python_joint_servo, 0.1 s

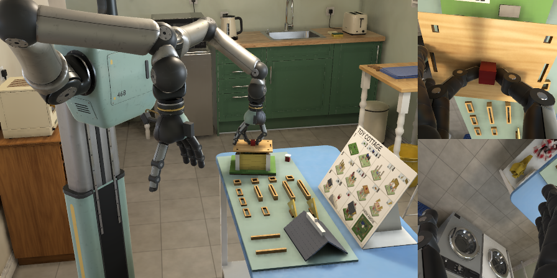R joints 138 40 -130 111 -73 31 62, 496 -253 1242, 0 0 -100, 0 100 0, 126, tips 0 -75 145, 23 74 147, 0 74 147, -23 74 147. L joints 73 107 -108 103 -59 -1 -66, 215 611 941, -5 -3 -100, 87 49 -6, 14, tips 0 17 144, 23 -79 145, 0 -15 146, -23 -79 145. Torso joints 885. Base. Camera 1115 -977 1722, -54 75 -39, 82 57 -3
right.servo_j([2.416, 0.699, -2.265, 1.929, -1.272, 0.544, 1.090])
right.gripper.move(0.126)
right.move_thumb(0.000, -0.075, 0.145)
right.move_index(0.023, 0.074, 0.147)
right.move_middle(0.000, 0.074, 0.147)
right.move_ring(-0.023, 0.074, 0.147)
left.servo_j([1.276, 1.861, -1.881, 1.802, -1.027, -0.022, -1.144])
left.gripper.move(0.014)
left.move_thumb(0.000, 0.017, 0.144)
left.move_index(0.023, -0.079, 0.145)
left.move_middle(0.000, -0.015, 0.146)
left.move_ring(-0.023, -0.079, 0.145)
torso.move(0.885)
base.move(0.000, 0.000, 0.000)

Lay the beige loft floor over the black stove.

left.servo_j([1.272, 1.853, -1.891, 1.795, -1.012, -0.022, -1.144])
left.gripper.move(0.001)
left.move_thumb(0.000, 0.001, 0.137)
left.move_middle(0.000, 0.008, 0.135)
